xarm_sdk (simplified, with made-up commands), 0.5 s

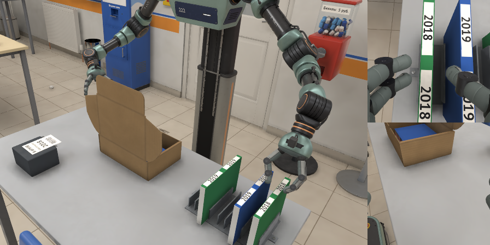R 432 -297 137, 39 83 -39, 91 -41 4, 126, tips 0 -75 146, 12 74 147, -12 74 147. L 555 639 185, 57 -2 -82, -1 -100 1, 38, tips 0 28 146, 12 -27 146, -12 -27 147. Base. Camera 1245 815 732, -70 -52 -49, -62 78 6
right.set_servo_cartesian([431.8, -297.0, 136.9, 173.9, -67.2, 71.4])
right.set_gripper_position(850)
right.move_thumb(0.0, -74.9, 145.6)
right.move_index(11.5, 73.6, 146.7)
right.move_middle(-11.5, 73.6, 146.7)
left.set_servo_cartesian([555.1, 639.5, 184.8, 179.2, -35.0, -0.3])
left.set_gripper_position(254)
left.move_thumb(0.0, 28.1, 145.6)
left.move_index(11.5, -26.7, 146.2)
left.move_middle(-11.5, -26.8, 146.6)
base.move(0.0, 0.0, 0.0)

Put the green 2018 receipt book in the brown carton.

right.set_servo_cartesian([431.7, -296.9, 136.9, 173.8, -67.2, 71.4])
left.set_servo_cartesian([562.5, 639.9, 165.6, 179.6, -34.9, -0.2])
left.set_gripper_position(189)
left.move_thumb(0.0, 23.6, 145.6)
left.move_index(11.5, -23.2, 146.2)
left.move_middle(-11.5, -22.3, 146.6)
base.move(0.1, -0.1, 0.0)
